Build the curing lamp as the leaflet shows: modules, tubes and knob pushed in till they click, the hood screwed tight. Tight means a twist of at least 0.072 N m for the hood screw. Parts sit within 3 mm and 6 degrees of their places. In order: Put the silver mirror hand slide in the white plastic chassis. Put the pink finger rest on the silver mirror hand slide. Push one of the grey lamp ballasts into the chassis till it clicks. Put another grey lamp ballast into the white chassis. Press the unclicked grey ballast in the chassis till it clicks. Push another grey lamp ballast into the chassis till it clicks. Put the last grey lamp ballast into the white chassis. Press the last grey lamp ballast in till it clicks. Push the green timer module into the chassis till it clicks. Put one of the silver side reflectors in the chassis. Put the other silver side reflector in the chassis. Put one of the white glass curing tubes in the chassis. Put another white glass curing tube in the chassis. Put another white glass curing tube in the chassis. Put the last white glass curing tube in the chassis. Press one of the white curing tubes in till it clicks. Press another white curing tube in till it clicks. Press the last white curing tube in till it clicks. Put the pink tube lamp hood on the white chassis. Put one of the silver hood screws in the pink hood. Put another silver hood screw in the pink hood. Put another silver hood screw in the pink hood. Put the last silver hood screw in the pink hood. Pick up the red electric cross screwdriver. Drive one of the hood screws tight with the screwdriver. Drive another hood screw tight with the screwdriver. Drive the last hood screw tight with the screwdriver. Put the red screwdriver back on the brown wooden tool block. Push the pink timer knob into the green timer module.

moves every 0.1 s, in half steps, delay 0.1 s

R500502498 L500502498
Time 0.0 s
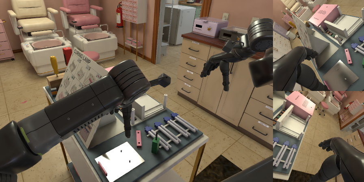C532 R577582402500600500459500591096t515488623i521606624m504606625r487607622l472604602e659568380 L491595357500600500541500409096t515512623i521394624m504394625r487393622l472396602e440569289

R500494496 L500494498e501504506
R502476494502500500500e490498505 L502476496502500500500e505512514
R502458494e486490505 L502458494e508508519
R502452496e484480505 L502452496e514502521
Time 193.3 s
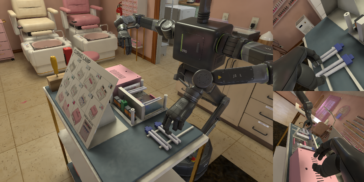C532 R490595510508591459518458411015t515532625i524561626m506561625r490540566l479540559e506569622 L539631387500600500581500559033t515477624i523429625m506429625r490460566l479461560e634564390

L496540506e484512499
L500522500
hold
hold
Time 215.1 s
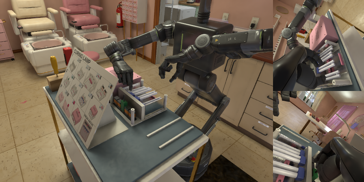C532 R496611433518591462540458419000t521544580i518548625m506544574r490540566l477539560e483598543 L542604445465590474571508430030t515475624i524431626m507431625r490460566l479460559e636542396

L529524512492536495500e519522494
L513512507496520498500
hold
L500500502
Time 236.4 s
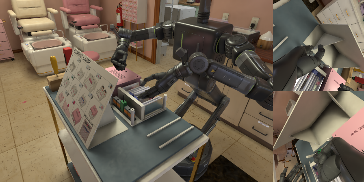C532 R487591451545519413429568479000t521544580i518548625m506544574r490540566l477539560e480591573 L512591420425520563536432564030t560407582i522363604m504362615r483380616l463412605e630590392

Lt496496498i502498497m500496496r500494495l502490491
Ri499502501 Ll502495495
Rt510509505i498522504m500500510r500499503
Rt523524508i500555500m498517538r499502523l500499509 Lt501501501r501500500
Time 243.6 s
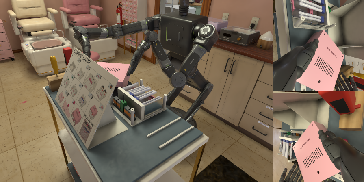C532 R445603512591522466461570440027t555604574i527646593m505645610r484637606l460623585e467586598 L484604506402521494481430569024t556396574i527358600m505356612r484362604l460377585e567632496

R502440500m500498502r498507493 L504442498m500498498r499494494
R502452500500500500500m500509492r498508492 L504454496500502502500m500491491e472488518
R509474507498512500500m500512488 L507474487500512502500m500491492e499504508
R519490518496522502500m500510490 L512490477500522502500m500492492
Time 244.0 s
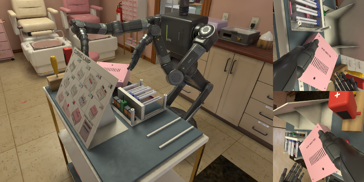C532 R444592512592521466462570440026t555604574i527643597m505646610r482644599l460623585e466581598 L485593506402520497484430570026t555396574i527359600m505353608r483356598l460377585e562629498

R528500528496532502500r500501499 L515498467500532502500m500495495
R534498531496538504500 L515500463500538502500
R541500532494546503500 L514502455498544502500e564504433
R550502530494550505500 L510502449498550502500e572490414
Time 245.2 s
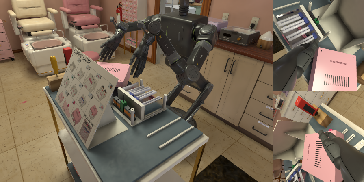C532 R470595521521521405418557495029t555604574i527643597m505653602r482645597l460623585e470591642 L492598484426562528481441579029t555396574i527359600m505347602r483355598l460377585e573606464

R556500477495554510500e521602343 L512512459485490445500e488356471
R550502474497550508500e540594337 L511514461485490445500e478370494
R542504473499546506500e551574350 L509514461484492447500e471382512
R538504475499540506500e557558368 L509514461485492445500e462392527
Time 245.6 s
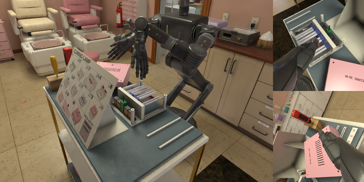C532 R480595517483518403418552524029t555604574i527643597m505653602r482645598l460623585e473610613 L495602475455588515455464582029t555396574i527359600m505347602r483355598l460377585e571576457

R528504480500530504500e552544406 L509514463484492447500e452408542
R515502489e532526451 L507516466484490448500e447426552
Re513508485 L504510472487492461500e454448548
L503504486494496479500e474476528
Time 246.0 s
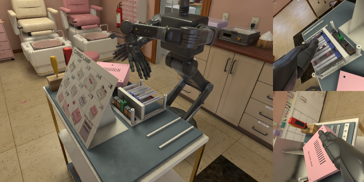C532 R485596513463517409423550540029t555604574i527643597m505653602r482645598l460623585e483619594 L498606466491600503442492581029t555396574i527359600m505347602r483355598l460377585e562556464

R502500502
hold
hold
hold
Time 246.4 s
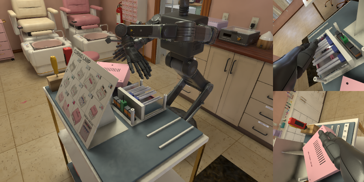C532 R485596513463517409423550541029t555604574i527643597m505653602r482645598l460623585e483619594 L498607464500600500440500580029t555396574i527359600m505347602r483355598l460377585e559553468

hold
Lt502501501i500498498
Lt517516510i499506506m500505506r500506506l500501501
Lt522544528i498518515m501520515r501539522l502518514
Lt502572543i498528521m501531520r505585509l509555517
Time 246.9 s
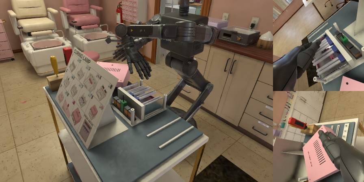C532 R485596513463517409423550541029t555604574i527643597m505653602r482645598l460623585e483619594 L498607464500600500440500580035t567405580i526362604m505350606r483360603l460379587e559553468

Lt460588540i498527516m501538515r507592466l517577488
Lt445569523i499518509m501527508r505557448l515559461
Lt455542504r502516462l514523461
Lt478520497l505502482
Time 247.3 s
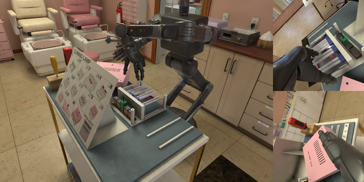C532 R485596513463517409423550541029t555604574i527643597m505653602r482645598l460623585e483619594 L498607464500600500440500580090t531499626i524396625m506392625r490460574l477460571e559553468

Lt490509497i500497499r500500496l501500495
Lt496495500i500503500m500505500l500500497
L502502502t498487501i500509500m500511500l500500498e496496504
L502506502t499485501i500509500m500512500e496490506
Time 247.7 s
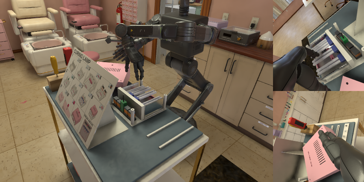C532 R485596513463517409423550541029t555604574i527643597m505653602r482645598l460623585e483619594 L498607464500600500440500580093t516507624i523401626m506397625r490460566l479461560e559553468

L500506502t499488500i500506499m500512500e498490506
L502504502t500489500i500507499m500512500e496490506
L502504500t500487500i500509500m500512500e496490506
L502506502t500488500i500510500m500512500e498496504
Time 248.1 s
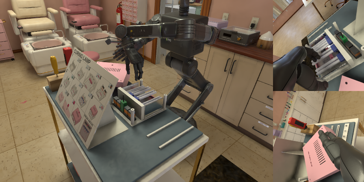C532 R485596513463517409423550541029t555604574i527643597m505653602r482645598l460623585e483619594 L498609464500600500440500580063t515490625i523412626m506413625r490460566l479461560e559551469

L502504500t500490500i500511500m500512500e496490506
L502506502t500491500i500511500m500512500e498490506
L502506502t500491500i500512500m500512500e496494506
L502504502t500491500i500512500m500506500e496496504
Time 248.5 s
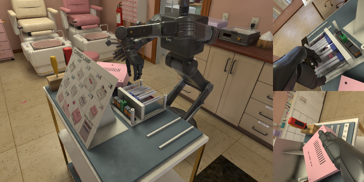C532 R485596513463517409423550541029t555604574i527643597m505653602r482645598l460623585e483619594 L498611464500600500440500580035t515477625i523426626m506429626r490460566l479461560e559549469

L502504500t500496500i500507500m500506500e499492506
L502506502t500499499i500502499m500502499e493494507
L502506502t501494498i500504499m500505499r500500499l500500499
L502506502t500499500i500502500m500501500r501500500l501500500
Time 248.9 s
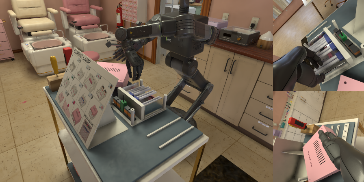C532 R485596513463518409423550541029t555604574i527643597m505653602r482645598l460623585e483620594 L498613464500600500440500580019t515470624i523436625m506436625r490460566l478461559e558548470

L502504500t500494499i500505499m500503499r500500499l500500499
L502506500t501488497i499507498m500506498r500500497l501500497
L502506500t500502500i500499500m500499500r500500501l500500501
L502506502l500500501
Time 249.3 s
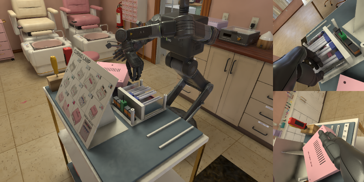C532 R485596513463517409423550541029t555604574i527643597m505653602r482645598l460623585e483620594 L498614464500600500440500580005t516461622i523442624m506441624r490460564l479461558e558548470

L502504502t499508502r500500502l500500502
L502504502
L502506502
L502506500
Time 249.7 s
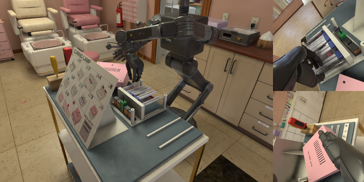C532 R485596513463517409423550541029t555604574i527643597m505653602r482645598l460623585e483620594 L498616465500600500440500580018t515470624i523437625m506437625r490460566l479461560e558549470

L502506500
L502508500
L502512502
L502516502
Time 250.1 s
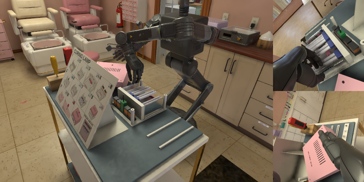C532 R485596513463517409423550541029t555604574i527643597m505653602r482645598l460623585e483620594 L498617464500600500440500580018t515470624i523437625m506437625r490460566l479461560e558550470

L500516502
L500516500
L502516500
L502514502
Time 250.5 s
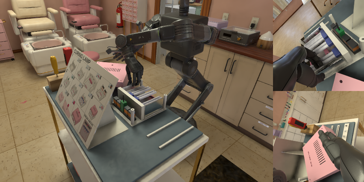C532 R485596513463517409423550541029t555604574i527643597m505653602r482645598l460623585e483620594 L498622464500600500440500580018t515470624i523437625m506437625r490460566l479461560e557553470

L502506502
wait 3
Lt500498500i500501500m500501500
Lt500495500i500504500m500504500
Lt500495500
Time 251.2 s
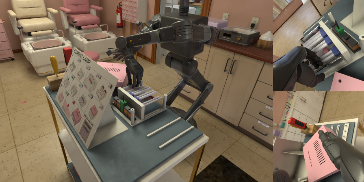C532 R485596513463517409423550541029t555604574i527643597m505653602r482645598l460623585e483620594 L498623465500600500440500580018t515470624i523437625m506437625r490460566l479461560e557554470

Lt500496500i500504500m500504500
Lt500496500i500504500m500504500
Lt500496500i500504500m500504500
Lt500496500i500504500m500504500
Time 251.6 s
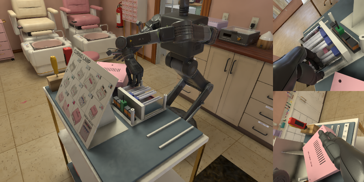C532 R485596513463517409423550541029t555604574i527643597m505653602r482645598l460623585e483620594 L498623464500600500440500580007t515464624i523442625m506442625r490460566l479461560e557554470

Lt500496500i500505500m500504500
Lt500499500i500505500m500504500
Lt500497499i500501500m500501500
Lt501492497i499502499m500501499r500500498l500500499
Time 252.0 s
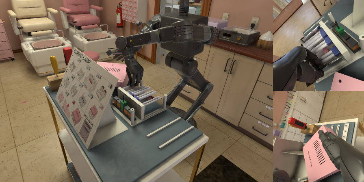C532 R485596513463517409423550541029t555604574i527643597m505653602r482645598l460623585e483620594 L498623464500600500440500580001t515462625i524447626m507446625r490460566l479461560e557553470

Lt501486495i499504498m499503498r500500497l501500497
Li499506497m499505497r500500497
Lt501487496i498507497m499506497r500500497l501499497
Lr500500497
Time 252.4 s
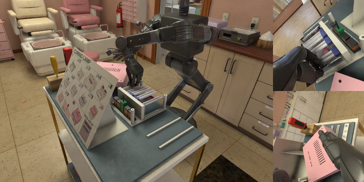C532 R485596513463517409423550541029t555604574i527643597m505653602r482645598l460623585e483620594 L498623464500600500440500580000t515460624i524446625m506446625r490460563l479461557e557554470

Lr500500497l500500498
Lr500500497l500500498
L502498500
L504498498r500499497l500499498
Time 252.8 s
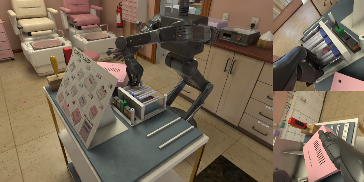C532 R485596513463517409423550541029t555604574i527643597m505653602r482645598l460623585e483620594 L498623464500600500440500580000t515460624i523446625m506446625r490460560l479460554e557554470

L506498497
L506498497
Lr499499499l500499498
L502498500
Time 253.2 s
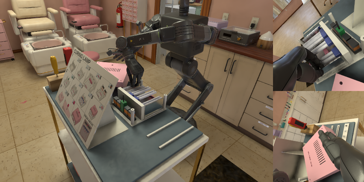C532 R485596513463517409423550541029t555604574i527643597m505653602r482645598l460623585e483620594 L499623464500600500440500580000t515460624i523446625m506446625r490459557l479459552e558553469

hold
Lr500499499
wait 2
Lt501493498i499504499m500503499
Lt500499500i500501500m500501500
Lt500501500i500499500m500499500
Lt500501500i500498500m500498500
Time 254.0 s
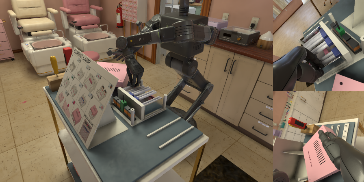C532 R485596513463517409423550541029t555604574i527643597m505653602r482645598l460623585e483620594 L499623464500600500440500580000t515460625i523446626m506446625r490458556l478458551e558553469

Lt500502500i500498500m500498500
Lt500502500i500497500m500497500
Lt500505500i500495500m500495500r500501502l500501501
Lm500496500r500502506l500502505
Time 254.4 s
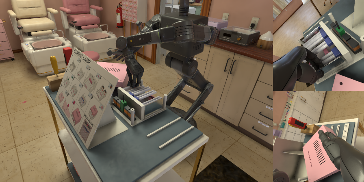C532 R485596513463517409423550541029t555604574i527643597m505653602r482645598l460623585e483620594 L499623464500600500440500580005t515463625i523443626m506443625r490458556l478458551e558553469

Ll500501504
Ll501502503
Lr500500502l501501504
Lr500500502l501501504
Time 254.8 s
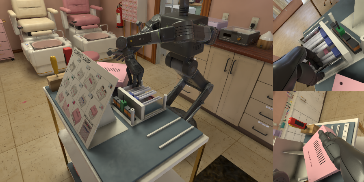C532 R485596513463517409423550541029t555604574i527643597m505653602r482645598l460623585e483620594 L499623464500600500440500580013t515467625i523439626m506439625r490460562l478461556e558553469

Lr500500502l500499503
Lr500500502l500500501
Lr500500502l500500501
hold
L502490500
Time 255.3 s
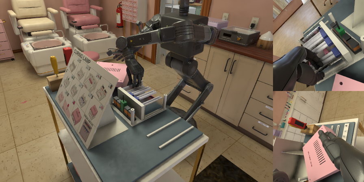C532 R485596513463517409423550541029t555604574i527643597m505653602r482645598l460623585e483620594 L499623464500600500440500580013t515467625i523439626m506439625r490460565l479461560e558553469

L502472500
L500456502504506504500
L494452503513516513500e530470482
L486458503524526524500e547476470
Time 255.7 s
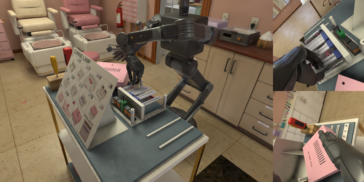C532 R485596513463517409423550541029t555604574i527643597m505653602r482645598l460623585e483619594 L498616464496600504444494583013t515467625i523439626m506439625r490460566l479461560e561549467

L482466502532534531500e560488459
L480474502535536533500e564502455
L480474502535538535500
L480476502535538535500
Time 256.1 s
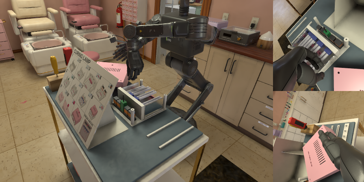C532 R485596513463517409423550541029t555604574i527643597m505653602r482645598l460623585e483619594 L494610465480594527466468588013t515467625i523439626m506439625r490460566l479461560e570548461

R502498502 L478476502535538535500
L476478504535536535500
L476478504535536535500
L476478504533536535500
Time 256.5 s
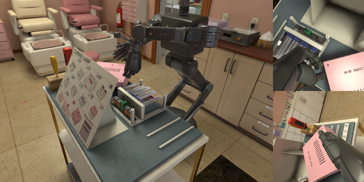C532 R485596513463517409423550541029t555604574i527643597m505653602r482645598l460623585e483619594 L488605467470577556501442581013t515467625i523439626m506439625r490460566l479461560e581554454

L476478504533538535500
L474480504535538535500
L471480506535538535500
L471480506535536535500
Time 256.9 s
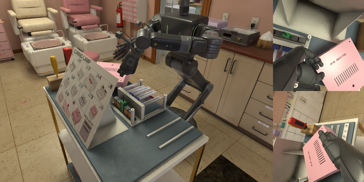C532 R485596513463517409423550541029t555604574i527643597m505653602r482645598l460623585e483619594 L483600468472553580536429560013t515467625i523439626m506439625r490460566l479461560e585564451

L471480508535536535500
L471480510535536535500
L471480510531536533500
L477484508526530526500
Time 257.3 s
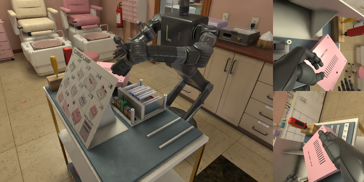C532 R485596513463518409423550541029t555604574i527643597m505653602r482645598l460623585e483619594 L476595470488523597568431525013t515467625i523439626m506439625r490460566l479461560e574577455

L489492507515516515500
hold
L504496502
hold
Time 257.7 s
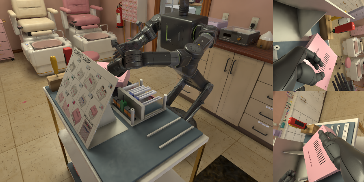C532 R485596513463517409423550541029t555604574i527643597m505653602r482645598l460623585e483619594 L475594470494515599574435515013t515467625i523439626m506439625r490460566l479461560e569579458

hold
Lt512496500i502489501m501496501r500500501
Lt537481492i504461499m501478505r500501513l500500502
Lt548463478i504435484m500443500r497478546l497494527
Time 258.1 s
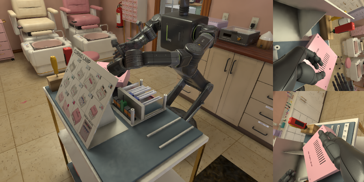C532 R485596513463517409423550541029t555604574i527643597m505653602r482645598l460623585e483619594 L475594470494515599574435515016t523464625i524431627m506436626r490460567l479461560e569579458

Lt536450463i501436472m498422481r493427548l488462544
Lt505448457i499461476m498440475r493397513l476430527
Lt494467471m498471482r496426489l485426496
Lt488483487i500494493m499490491r500472484
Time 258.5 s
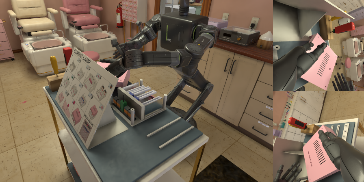C532 R485596513463517409423550541029t555604574i527643597m505653602r482645598l460623585e483619594 L475594470494516599574435515033t566406582i527361602m505355610r483372613l460407603e569579458

Lt492494497m500494494r500494494l500486490
R502500502 L502500504m500496495r500494493l501495496
R501520508500500502500e515526515 L501520508l501497497e504506498
R499544512e533554535 L503544510
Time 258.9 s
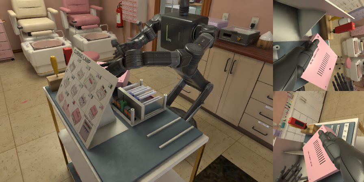C532 R485597513463517409423549541029t555604574i527643597m505653602r482645598l460623585e484621595 L475595471493516599574435515030t556396575i527357597m504347602r483357599l460377586e569579458

R497556508e543562540 L503556514t501500500
R498554498e543554532 L503552516l500501501
R499538486e541542512 L504536524l500501501
R498516476e537528491 L504516528t499499500l499498497
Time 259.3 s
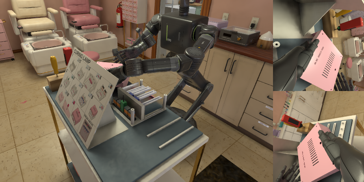C532 R484607513463517409423549541029t555604574i527643597m505653602r482645598l460623585e491630600 L475605473493515599574435515030t556396575i527357596m504347602r483356598l461380589e571583458

R496504472e530518480 L505502533l499496495
R498500474e524512478 L505498531t500500499l499496495
R500478480i500499501m499497503r499500500e520508472 L506478527t499500500i500501502m500502502r499501502
R501458486498492500500i499499502e519504469 L506458521502500498500i499501502m499502503r499501502l499498497
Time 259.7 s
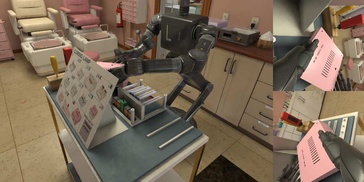C532 R484609508461519410424548543032t555604574i528644596m505658596r482649593l460623585e497635597 L476606477491517598574435518032t555396574i527356595m505343597r483353594l461378587e575585456

R498454504496480500500i499500501m500493508e500502502 L514454525504490498500i499501502m500503504r500503504
R494466522496468500500m501492510r501496506e482502545 L527466536504476498500m501504506r501505506
R489480531496460500500m501491511r502495506l500498502e488512573 L536482545506468499500i500500499m502505507r501506507l500500498
R487488531494456501500m501491512r502494507e493514584 L534488549506466501500m502506508r501506507l500500498
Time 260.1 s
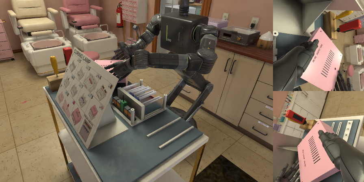C532 R482602511473520406420549534032t555604574i527643597m503658595r481649592l460624584e498635597 L479600480479518596570435528032t555396574i526357598m503342595r481352593l460377585e583582451

R484492525494454499500i500500499m501491512r502494506l501498502e484504591 L528494549506466501500i500500499m502507509l500500498
R480492520494454499500m501492510r502494507l501499502e470486592 L522494546506466501500m502508510r501507508l500500497
R477492514494454499500m502490511r502494507l501498502 L518492546506464501500m502509511r502507509
R475494510494454499500m502489512r502494506l500501500 L514494547506466501500m503510512r502508509
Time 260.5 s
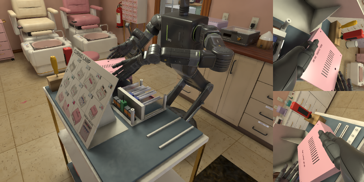C532 R478602517503521402414550508030t555604574i527643597m503655601r482645598l461621587e493634618 L484600486450519584557434549032t555396575i526357597m503342596r482352593l460377583e601575446

R473492506494454498500m502488512r502496503 L510492547506468502500m503511513r502509510
R474492504494454498500m502493507r502497501 L506492549508468503500m503512514r502510511l500501501e500496500
R474492500494452498500m501494505r502499499 L504492550508468503500m502512514r501510511l500501502e490524501
R474492496494452496500m501494505r501499499 L500494550508468505500m502513514r501510511l500501503e476542504
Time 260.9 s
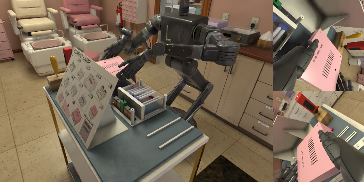C532 R472602519526521406414550488029t555604574i527643596m504653603r483644599l460623586e488629628 L486599490431520570543434562032t555396575i526357597m504343597r483353594l460377583e604570446

R472492494492452495500m501489510r501499499l500500499 L496492550506468504500m502513514r501510511e463556507
R475492492492452495500m502488510r500501498 L492490549505468506500m503513514r501510511l500501503e448588518
R475492490494452496500m502493506r500501498l500499500 L488488549505468508500m503514514r501510511l500500501e435632537
R477492488494452496500m502491507r500498503 L486490545505468508500m502514514r501510510l500499499e423658560
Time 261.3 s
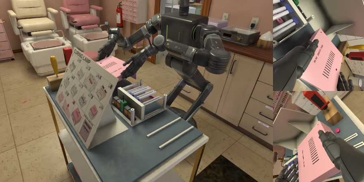C532 R464602520551521416422551465031t555604574i527643596m504656598r483646594l461622587e482621633 L486599496415521548524434571031t555396575i526357597m504345600r483355597l460378586e597581447

R477494484495452494500m502493506r500496505l499501499 L485490541507466507500m502515514l500499499e415654581
R479492482495452494500m502488511r500496506l500501498 L483490539507466509500m501515513e412630595
R480490478495452494500m502490511 L481492539505466508500r500508507e415604603
R482492476494452496500m503489513r500494508 L479494536505466508500e421582608
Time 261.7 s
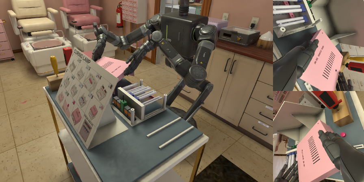C532 R456602519572520434435553445031t555604574i527643596m504657595r483648593l460623585e477616626 L484599501405522524504434575029t555396575i526357597m505348603r483357600l460377585e580608462

R484496475494452496500m503489514 L475496536505464508500m501514513r499506506e428564610
R488502473497452494500m503488514r500492509l500500498 L475502534503466508500m501515513e441550605
R498510478497462494500m503486515 L478512526503476508500m501514513e469546588
R509520483497474494500r500492509l500501498 L485524517503488508500m501514513r499506506e497546562
